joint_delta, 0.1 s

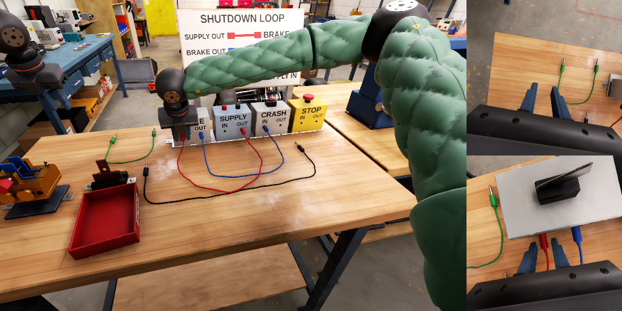R joints 112 32 -112 108 -97 71 -97, 797 -58 62, 36 -4 -93, -9 -100 0, 28. L joints 109 49 -98 96 -89 79 -142, 878 272 182, 32 -6 -95, -17 -98 0, 27. Torso joints 585. Camera 147 -25 440, 77 -25 -59, -31 -95 0

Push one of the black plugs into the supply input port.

R513495499509510503510500 L500500500499500500499500
